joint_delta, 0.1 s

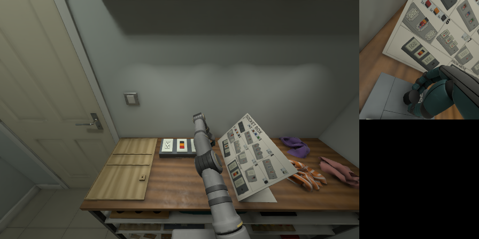R joints -16 69 -40 33 10 91 112, 614 -37 72, 13 12 -98, -41 -90 -16, 24, tips 8 21 104, 21 56 105, 6 59 105. Torso joints 536. Base. Camera 29 159 676, 82 0 -57, 0 -100 0

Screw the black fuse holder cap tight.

R482453493546489502478517t504491500i500509500m500506500 B500500500
